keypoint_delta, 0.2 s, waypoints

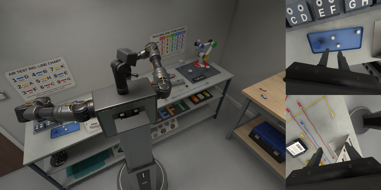R -194 992 1145, 0 100 0, 21 0 -98, 71. L -825 1132 865, 0 100 1, 100 0 0, 28. Base. Camera 1248, -5 69 72, 100 7 0

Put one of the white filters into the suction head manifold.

R502500501499500499499500499 L502499503499501499499501499 B500500507
